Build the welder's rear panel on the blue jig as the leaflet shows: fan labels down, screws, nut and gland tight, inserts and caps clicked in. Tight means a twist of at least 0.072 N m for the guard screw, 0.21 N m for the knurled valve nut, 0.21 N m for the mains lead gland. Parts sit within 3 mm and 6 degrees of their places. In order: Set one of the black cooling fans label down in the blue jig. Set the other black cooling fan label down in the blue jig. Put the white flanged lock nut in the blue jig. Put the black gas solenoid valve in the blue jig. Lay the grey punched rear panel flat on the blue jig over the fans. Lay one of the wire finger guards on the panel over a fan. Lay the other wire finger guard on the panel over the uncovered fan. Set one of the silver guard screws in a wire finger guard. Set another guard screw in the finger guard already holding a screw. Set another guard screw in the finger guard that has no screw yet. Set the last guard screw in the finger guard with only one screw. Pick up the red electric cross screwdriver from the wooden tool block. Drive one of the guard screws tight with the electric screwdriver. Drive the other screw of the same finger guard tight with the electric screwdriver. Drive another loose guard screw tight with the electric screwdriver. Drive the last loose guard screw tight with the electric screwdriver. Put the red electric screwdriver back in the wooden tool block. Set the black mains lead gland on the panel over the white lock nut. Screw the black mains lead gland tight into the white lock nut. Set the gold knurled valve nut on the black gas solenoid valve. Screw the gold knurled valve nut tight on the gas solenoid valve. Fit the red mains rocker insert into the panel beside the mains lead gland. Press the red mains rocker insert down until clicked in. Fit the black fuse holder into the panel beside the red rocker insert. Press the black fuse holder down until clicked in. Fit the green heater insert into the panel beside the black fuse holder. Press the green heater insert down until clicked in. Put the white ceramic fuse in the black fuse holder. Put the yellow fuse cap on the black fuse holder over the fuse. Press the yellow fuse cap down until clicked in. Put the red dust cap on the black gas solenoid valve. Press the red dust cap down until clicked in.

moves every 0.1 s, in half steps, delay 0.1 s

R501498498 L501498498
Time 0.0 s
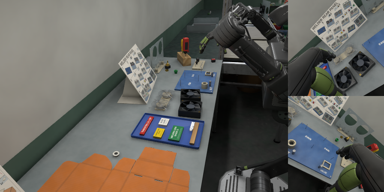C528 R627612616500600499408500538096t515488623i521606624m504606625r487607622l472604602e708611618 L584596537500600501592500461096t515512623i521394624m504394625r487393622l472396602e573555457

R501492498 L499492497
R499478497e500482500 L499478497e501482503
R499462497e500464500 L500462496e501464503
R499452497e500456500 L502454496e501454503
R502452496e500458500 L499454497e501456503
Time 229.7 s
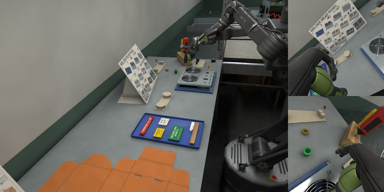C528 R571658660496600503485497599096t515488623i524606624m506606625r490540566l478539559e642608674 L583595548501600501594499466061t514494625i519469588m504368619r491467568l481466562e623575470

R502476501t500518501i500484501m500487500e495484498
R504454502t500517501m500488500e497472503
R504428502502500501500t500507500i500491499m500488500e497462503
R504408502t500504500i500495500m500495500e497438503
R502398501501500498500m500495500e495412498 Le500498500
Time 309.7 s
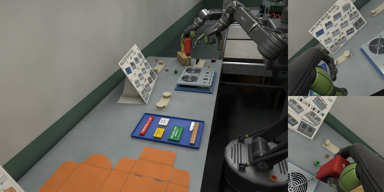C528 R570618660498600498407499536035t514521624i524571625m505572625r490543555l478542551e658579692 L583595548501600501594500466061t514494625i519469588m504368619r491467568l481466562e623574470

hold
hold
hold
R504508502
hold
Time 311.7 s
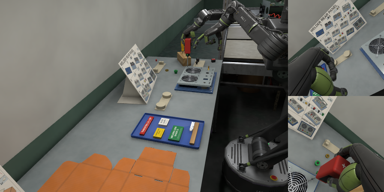C528 R570618660498600498407499536035t515521624i524571625m505572625r490543555l478542551e658579692 L583595548501600501594500466061t514494625i519469588m504368619r491467568l481466562e623574470

hold
hold
hold
hold
hold
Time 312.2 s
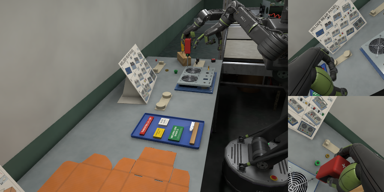C528 R570618660498600498407499536035t515521624i524571625m505572625r490543555l478542551e658579692 L583595548501600501594500466061t514494625i519469588m504368619r491467568l481466562e623574470

hold
R504508502
Rt506544481
hold
hold
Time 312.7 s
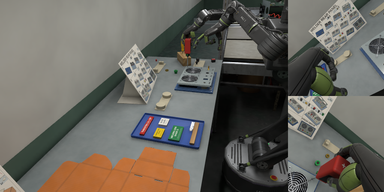C528 R570618660498600498407499536035t515521624i524572625m505572625r490543555l478542551e658579692 L583595548501600501594500466061t514494625i519469588m504368619r491467568l481466562e623574470

hold
hold
hold
hold
hold
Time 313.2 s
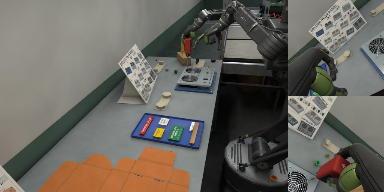C528 R570618660498600498407499536035t516521624i524572625m505572625r490543555l478542551e658579692 L583595548501600501594499466061t514494625i519469588m504368619r491467568l481466562e623574470

hold
R504508502
hold
hold
hold
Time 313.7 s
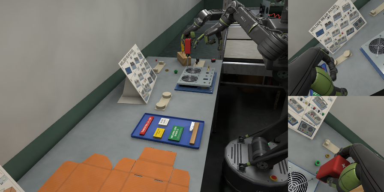C528 R570618660498600498407499536035t515521624i524572625m505572625r490543555l478542551e658579692 L583595548501600501594500466061t514494625i519469588m504368619r491467568l481466562e623574470

hold
hold
R503508503
hold
hold
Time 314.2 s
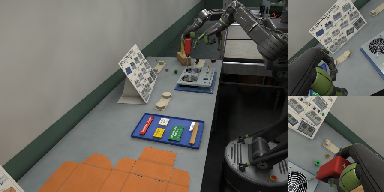C528 R570618660498600498407499536035t512522624i524571625m506573625r490543555l478542551e658579692 L583595548501600501594499466061t514494625i519469588m504368619r491467568l481466562e623574470

hold
Rt511543481i498480494m499478491
hold
R504508502
hold
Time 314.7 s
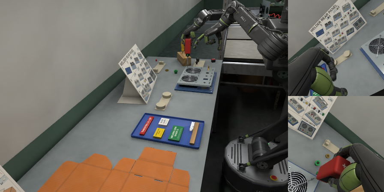C528 R570618660498600498406499535035t512522624i525571625m506573625r490543555l478542551e659579692 L583595548501600501594500466061t514494625i519469588m504368619r491467568l481466562e623574470

hold
Rt512543481
hold
hold
R504508502498502499500
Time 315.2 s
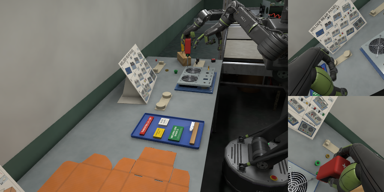C528 R570618660498600498406499535035t512522624i525571625m506573625r490543555l478542551e659579692 L583595548501600501594499466061t514494625i519469588m504368619r491467568l481466562e623574470

hold
Rt513544481i496479494
R504510502
hold
hold
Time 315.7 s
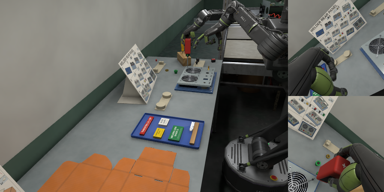C528 R570618659498600498406499535035t513522624i524571625m506573625r490543555l478542551e659579693 L583595548501600501594500466061t514494625i519469588m504368619r491467568l481466562e623574470

hold
hold
Rt515544480m499477491
hold
hold
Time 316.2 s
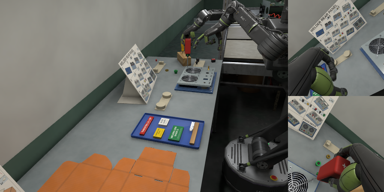C528 R570618659498600498406499534035t511522623i524571625m506574625r490543555l478542551e659579693 L583595548501600501594500466061t514494625i519469588m504368619r491467568l481466562e623574470

hold
Rt517544480
hold
hold
Rt519544479
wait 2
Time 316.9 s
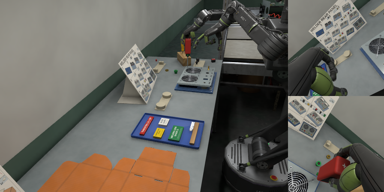C528 R570618659498600497406499534035t511522623i524571625m506574625r490543555l478542551e659579693 L583595548501600501594500466061t514494625i519469588m504368619r491467568l481466562e623574470

hold
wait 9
R505512504
hold
Ri497478493m498476491
hold
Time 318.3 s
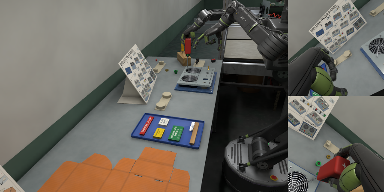C528 R570618659497600498406498533035t512522623i525571625m506574625r490543555l478542551e659579693 L583595548501600501594500466061t514494625i519469588m504368619r491467568l481466562e623574470

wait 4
R504508506501504498500
R504504506501500498500
R502500505501498498500
R502498505498496499500
R503496503498494499500
